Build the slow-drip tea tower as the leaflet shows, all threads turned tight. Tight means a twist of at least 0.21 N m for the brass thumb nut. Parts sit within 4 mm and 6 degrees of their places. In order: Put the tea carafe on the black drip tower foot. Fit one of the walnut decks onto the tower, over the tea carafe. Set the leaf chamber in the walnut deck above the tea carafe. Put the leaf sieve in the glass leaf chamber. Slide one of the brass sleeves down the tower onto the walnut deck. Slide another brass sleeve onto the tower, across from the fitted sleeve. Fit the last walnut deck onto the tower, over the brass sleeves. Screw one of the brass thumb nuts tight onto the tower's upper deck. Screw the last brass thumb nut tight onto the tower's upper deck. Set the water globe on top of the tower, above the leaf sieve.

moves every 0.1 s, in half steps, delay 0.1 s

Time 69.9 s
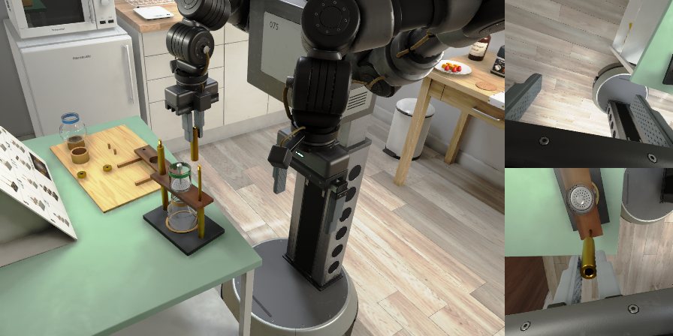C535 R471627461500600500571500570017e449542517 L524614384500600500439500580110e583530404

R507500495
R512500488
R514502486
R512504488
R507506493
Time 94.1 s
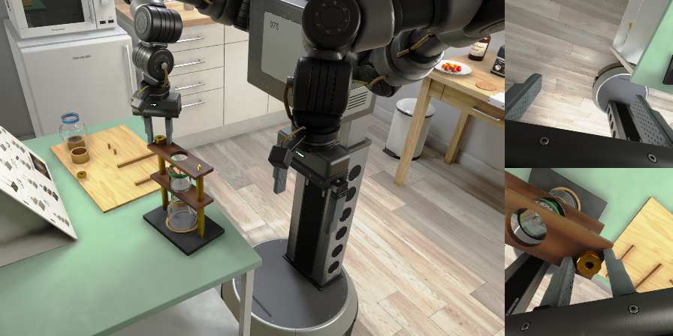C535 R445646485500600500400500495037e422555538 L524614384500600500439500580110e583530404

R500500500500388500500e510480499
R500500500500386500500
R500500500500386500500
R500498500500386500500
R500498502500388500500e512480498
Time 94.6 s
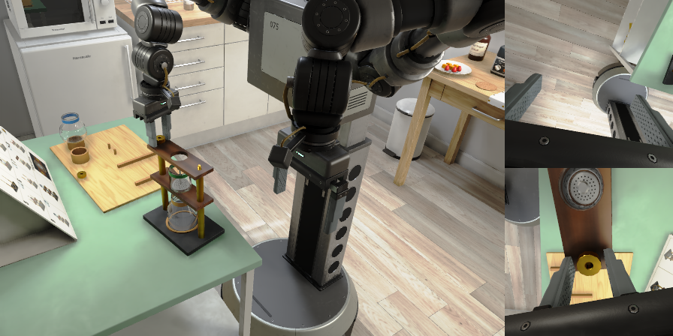C535 R446646485500600500457500410037e425550537 L524614384500600500439500580110e583530404

R500500502500386500500
R500500500500386500500
R500500500500386500500
R500500500500386500500e514480496
R500500500500388500500
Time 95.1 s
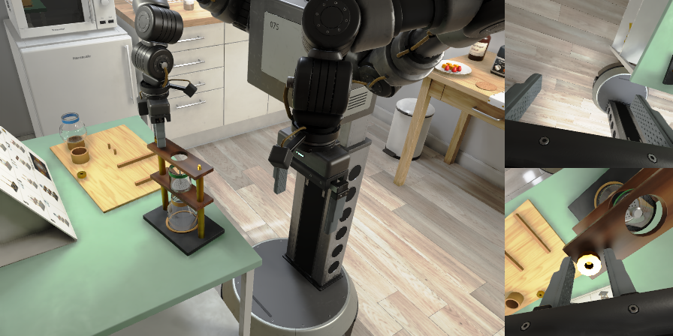C535 R446646485500600500543500410037e427547537 L524614384500600500439500580110e583530404

R500498500500386500500
R500498502500386500500e514480498
R500498502500388500500
R500500500500386500500
R500500500500386498500e516482496
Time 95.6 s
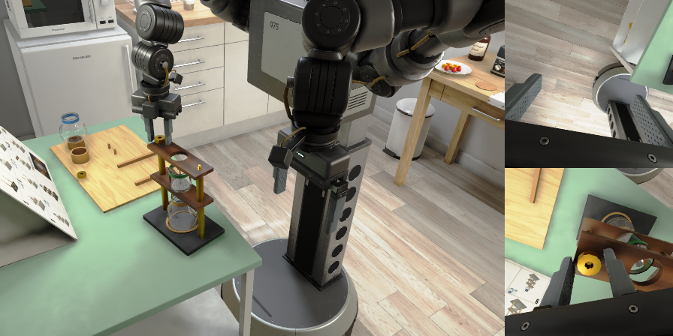C535 R446646485500600500599500485037e431542536 L524614384500600500439500580110e583530404

R498500500500386498500e510488499
R500500500500388500500e500498500
R500498500500386500500
R500498500500386500500e498502500
R500500500500388500500
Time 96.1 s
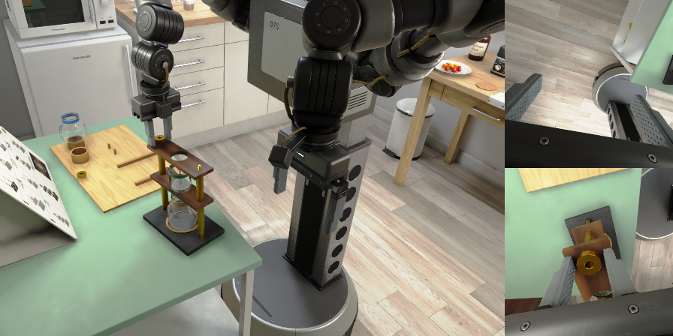C535 R445646485500600500567500574037e433540535 L524614384500600500439500580110e583530404

R500500500500412500500
R500500500500452500500
hold
R500500502500498500500
R498500502500500500463
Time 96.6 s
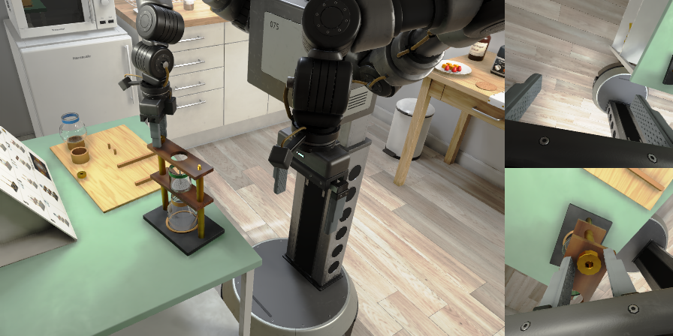C535 R446646485500600500514500599037e433539535 L524614384500600500439500580110e583530404

hold
hold
hold
hold
hold
R500500500500524500500
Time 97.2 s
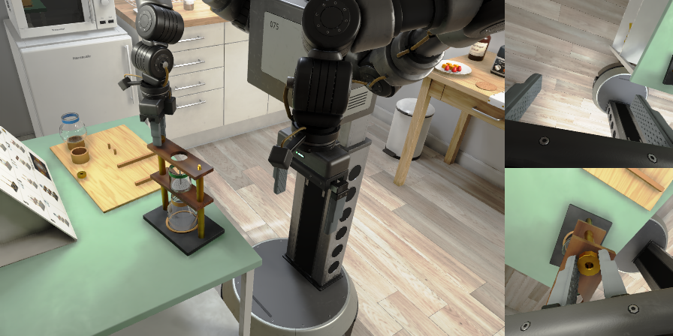C535 R445646485500600500513500599025e433539535 L524614384500600500439500580110e583530404

R502500500500566500500
R502500500500600500500
R502500500500612500500
R500500500500614500500
R500500500500614500500
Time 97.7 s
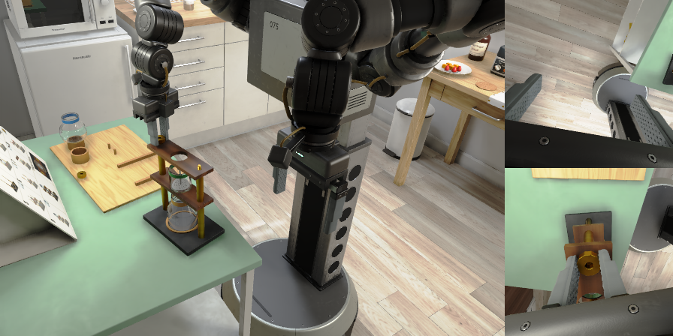C535 R445646485500600500565500576025e430542536 L524614384500600500439500580110e583530404

R500500500500614500500
R500500500500614500500e490514503
R500500498500614500500
R500500498500614500500
R500500498500614500500
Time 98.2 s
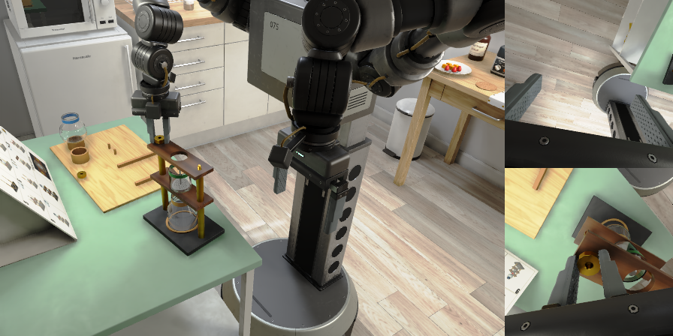C535 R446646485500600500599500488025e427547537 L524614384500600500439500580110e583531404

R500500498500614500500
R500500498500616500500e492514501
R498500498500616500500
R498500500500614500500
R498500500500614500500
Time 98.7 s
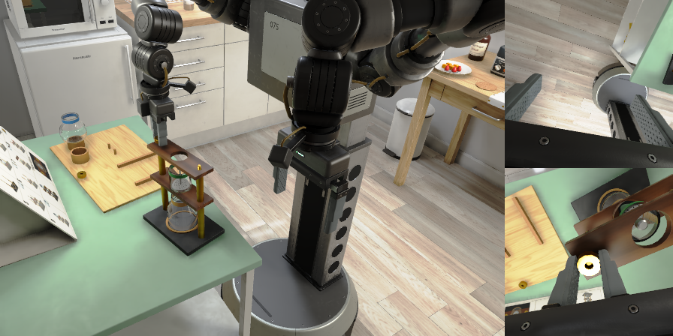C535 R446646485500600500545500411025e424551538 L524614384500600500439500580110e583530404

R498500500500614500500e494514499
R498500500500614500500
R498500500500614500500
R498500500500614500500e504496497
R498500500500614500500
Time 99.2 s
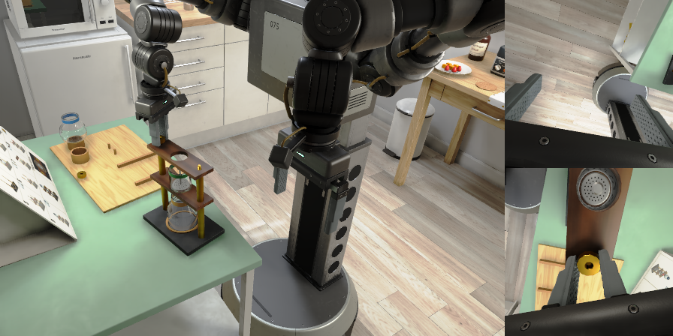C535 R446646485500600499442500418025e422555538 L524614384500600500439500579110e583530404

R498500500500614500500e502500498
R498500502502614500500e500500500
R498500502500616500500e504492499
R498500502500614500500
R500500502502614500500e498508498
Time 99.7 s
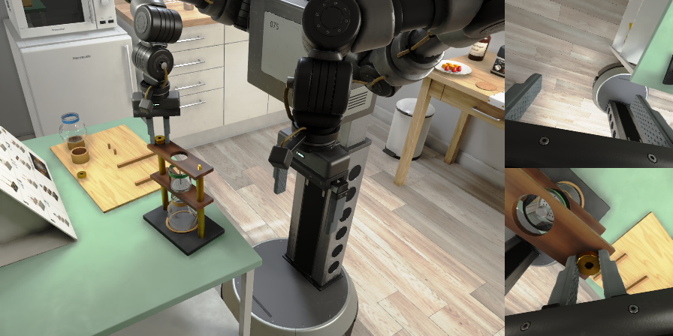C535 R446646485500600499400500493025e422555538 L524614384500600500439500580110e583530404

R500500502500592500500
R500500502500550500500
hold
hold
hold
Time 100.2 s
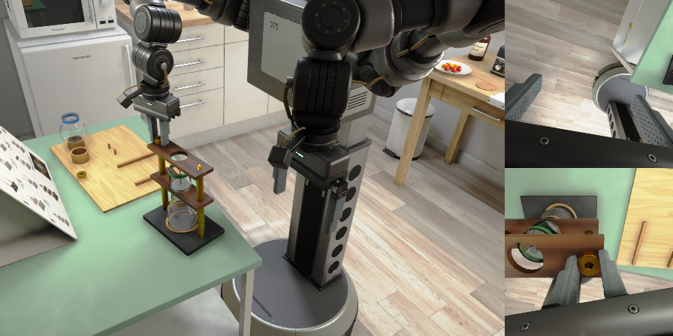C535 R445646485500600500414500552025e422556538 L524614384500600500439500580110e583530404

R500500502500500500512
hold
hold
hold
R500498500500474500500
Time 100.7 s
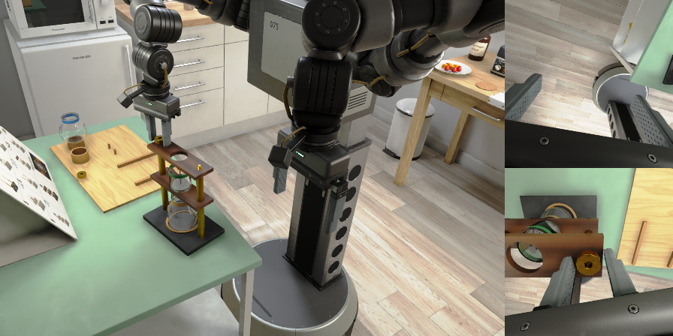C535 R445646485500600500414500552037e422556538 L524614384500600500439500580110e583530404

R500498500500430500500
R500500500500396500500e508482499
R500500500500382500500
R500500500500378500500
R500500500500378500500e512480496
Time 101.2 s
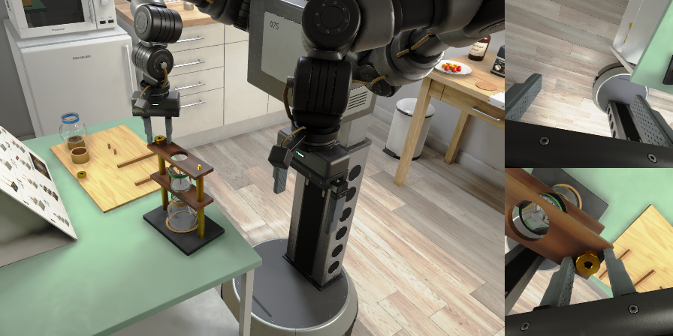C535 R445646485500600500401500483037e423554538 L524614384500600500439500580110e583530404

R500500500500378500500
R500498500500378500500
R500498500500378500500
R500500502500378500500e516478496
R500500502500378500500
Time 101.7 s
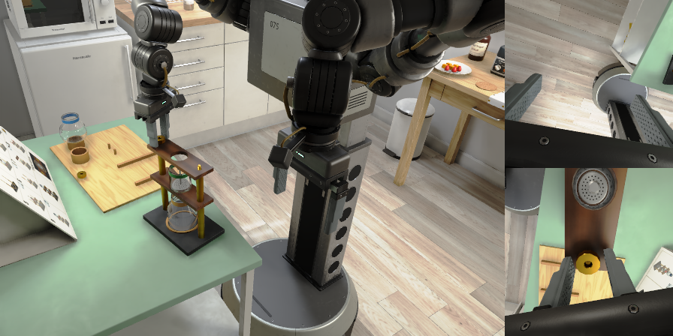C535 R445646485500600500476500403037e426548537 L524614384500600500439500580110e583530404

R500498500500380500500
R502500500500380500500
R500500500500378500500e516480496
R500500500500378500500
R500500500500378500500
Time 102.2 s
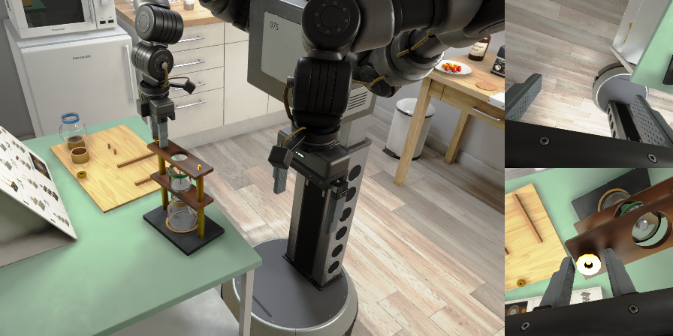C535 R445646485500600500564500423037e428545536 L524614384500600500439500580110e583531404

R500500500500378500500e516480496
R500500502500378500500
R500498502500380500500
R500500500500378498500e502496500
R500500500500378498500
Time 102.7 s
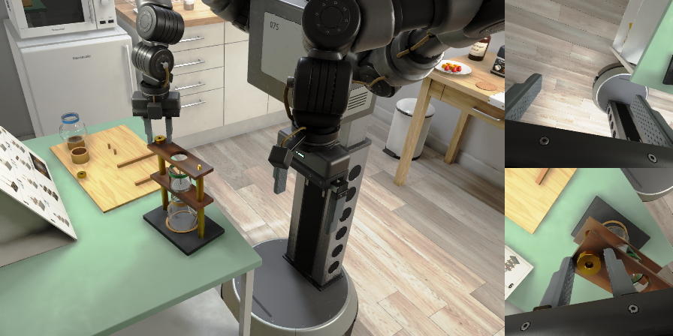C535 R445646485500600500599500517037e432540535 L524614384500600500439500580110e583531404

R500500500500378500500e500500500
R500500500500380500500e498502500
R500500500500380500500
R500498500500378500500e498502500
R500498502500378500500
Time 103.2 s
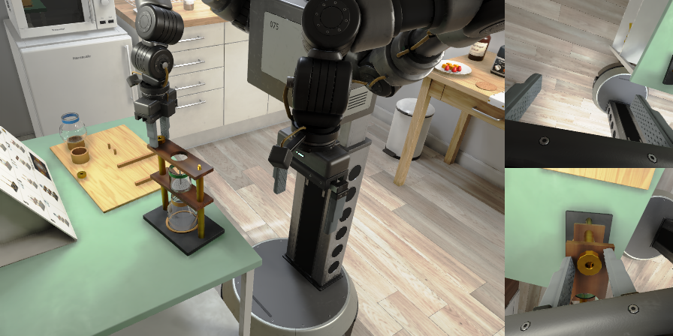C535 R445646485500600500525500597037e433540535 L524614384500600500439500580110e583530404

R500500500500404500500
R500500500500448500500
hold
hold
R500500500500502500463
